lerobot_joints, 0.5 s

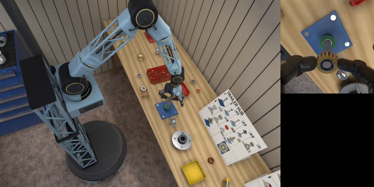R joints 8 44 -12 114 17 25 6, 619 -178 1008, -2 -1 -100, 78 -62 -1, 35, tips 0 -30 159, 30 95 177, 0 28 160, -30 94 176. Torso joints 717. Base. Camera 73 -709 2212, 26 46 -85, 89 -45 3
{"j1.pos": 7.5, "j2.pos": 43.7, "j3.pos": -11.9, "j4.pos": 114.0, "j5.pos": 17.1, "j6.pos": 24.9, "j7.pos": 6.4, "grip.pos": 23, "thumb_x.pos": 0.0, "thumb_y.pos": -30.2, "thumb_z.pos": 158.5, "index_x.pos": 30.3, "index_y.pos": 94.6, "index_z.pos": 176.7, "middle_x.pos": 0.0, "middle_y.pos": 28.1, "middle_z.pos": 160.4, "ring_x.pos": -30.3, "ring_y.pos": 94.3, "ring_z.pos": 176.5, "t1.pos": 717.3, "forward.pos": 0.0, "left.pos": 0.0, "turn_left.pos": 0.0}

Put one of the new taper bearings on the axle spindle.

{"j1.pos": 9.7, "j2.pos": 50.2, "j3.pos": -9.2, "j4.pos": 112.5, "j5.pos": 18.3, "j6.pos": 19.5, "j7.pos": 5.2, "grip.pos": 13, "thumb_x.pos": 0.0, "thumb_y.pos": -19.7, "thumb_z.pos": 154.0, "index_x.pos": 30.3, "index_y.pos": 94.5, "index_z.pos": 176.7, "middle_x.pos": 0.0, "middle_y.pos": 12.0, "middle_z.pos": 153.7, "ring_x.pos": -30.3, "ring_y.pos": 94.3, "ring_z.pos": 176.4, "t1.pos": 717.4, "forward.pos": 0.2, "left.pos": 0.0, "turn_left.pos": 0.0}
